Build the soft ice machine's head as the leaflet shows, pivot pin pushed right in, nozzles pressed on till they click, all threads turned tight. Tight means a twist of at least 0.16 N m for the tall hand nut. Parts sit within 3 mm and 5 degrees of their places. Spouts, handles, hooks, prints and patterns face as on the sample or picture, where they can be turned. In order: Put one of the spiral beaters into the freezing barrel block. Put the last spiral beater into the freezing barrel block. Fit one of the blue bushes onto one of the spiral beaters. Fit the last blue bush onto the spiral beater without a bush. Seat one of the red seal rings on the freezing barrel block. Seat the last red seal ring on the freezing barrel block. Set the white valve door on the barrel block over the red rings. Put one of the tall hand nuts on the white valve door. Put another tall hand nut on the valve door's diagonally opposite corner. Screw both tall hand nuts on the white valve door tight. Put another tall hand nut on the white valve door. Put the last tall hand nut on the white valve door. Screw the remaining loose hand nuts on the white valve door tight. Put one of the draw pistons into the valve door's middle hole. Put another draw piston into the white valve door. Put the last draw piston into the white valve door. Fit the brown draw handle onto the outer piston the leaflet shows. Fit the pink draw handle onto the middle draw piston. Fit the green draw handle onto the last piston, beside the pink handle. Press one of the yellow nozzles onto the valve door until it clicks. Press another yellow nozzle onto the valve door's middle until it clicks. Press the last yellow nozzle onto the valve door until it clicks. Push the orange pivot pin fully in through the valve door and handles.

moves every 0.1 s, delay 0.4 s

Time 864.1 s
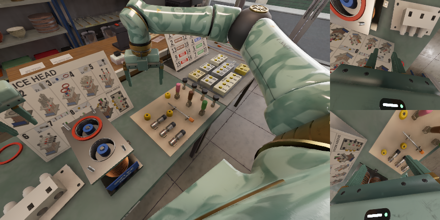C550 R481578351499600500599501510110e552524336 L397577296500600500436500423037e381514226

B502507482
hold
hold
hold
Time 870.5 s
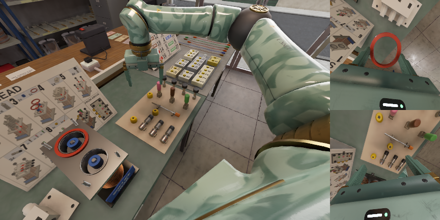C550 R481578351499600500599501510110e552524336 L372564245499600500484500401077e375519174

L552500507500502499500
L552501508500502499500
L550503512500502499500
L549505516500503499500
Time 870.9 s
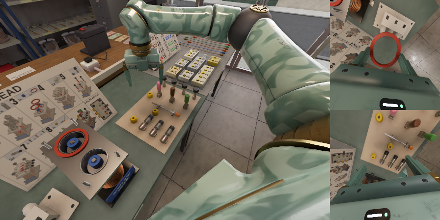C550 R481578351499600500599501510110e552524336 L392562247499600500481500402077e375516177

L547509521500503499500
L544513525500502499500
L540515529500502499500
L537517532500503499500
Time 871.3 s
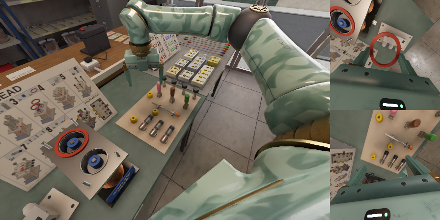C550 R481578351499600500599501510110e552524336 L417563252499600500478500403077e375509196

L536518534501503499500
L534518533501502499500e523505548
L528514526
L519510518501501499500
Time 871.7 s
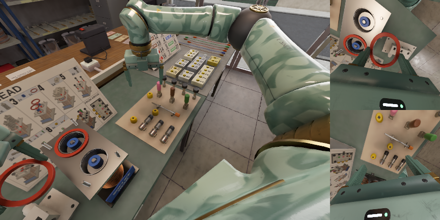C550 R481578351499600500599501510110e552524336 L435568263499600499474499403077e381508221

L510505509
hold
L501500500
hold
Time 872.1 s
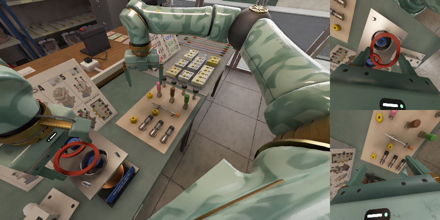C550 R481578351499600500599501510110e551525336 L447575275499600500472499404077e388510235

L500501500
L500509499
L501518499
L502522498
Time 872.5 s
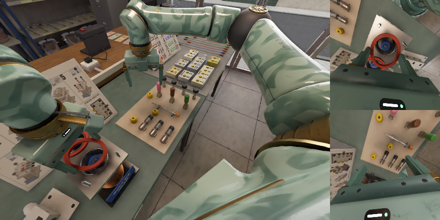C550 R481578351499600500599501510110e552525337 L449577278500600500471500404077e390511238

L501521498500500500507
L501516499
L500510500
L500505500
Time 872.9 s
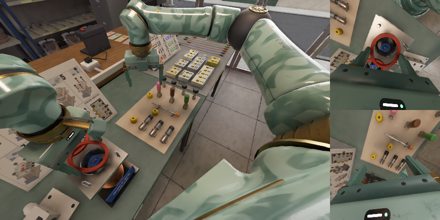C550 R481578351499600500599501510110e552525337 L449581278500600500471500404077e389514239

L500501500500500500526
hold
hold
hold
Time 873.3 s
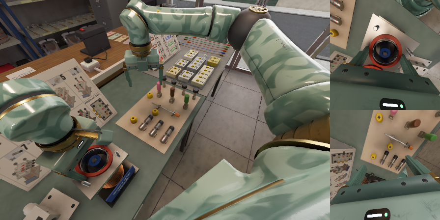C550 R481578351499600500599501510110e552525336 L450589277500600500471500404084e389518240

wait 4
L501494499
L501486499
L500478499
L498476499500499500500
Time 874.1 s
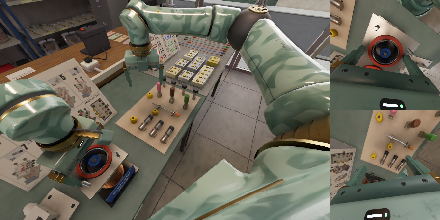C550 R481578351499600500599501510110e552525336 L450589277500600500471500404110e389518241

L485479500500492500500
L471483501500485500478
L464485501500482500500
L464487501500482500500
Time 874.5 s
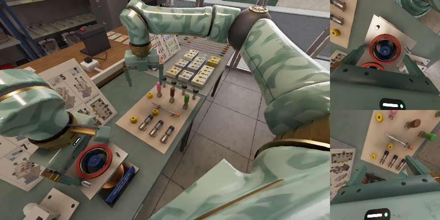C550 R481578351499600500599501510110e552525336 L450583277500600500471500404110e389515239

L466489501500482500500
L466492502500481500500
L466496502500481500500
L466501502500482500500
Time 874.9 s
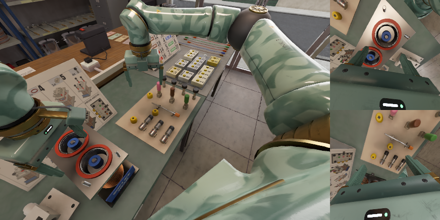C550 R481578351499600500599501510110e552525336 L439575278500600500489500401088e385511231

L465506501500482501500
L466510501500482501500
L467514502500481500500
L466516502500481500500
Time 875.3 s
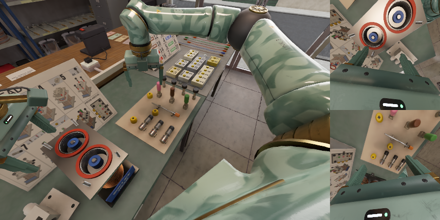C550 R481578351499600500599501510110e552525336 L421572279501600500522500402088e379512219

L467518502500482501500
L469518502501483501500
L476514501501486500500
L483509501500491500500
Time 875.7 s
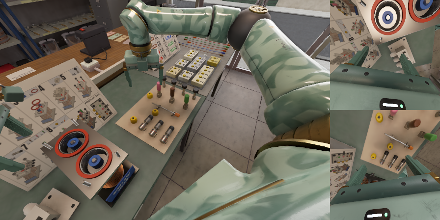C550 R481578351499600500599501510110e552525337 L408576279501600500546500411088e376516214

L492505500500496501500
L498501500
hold
L501499499500500500500
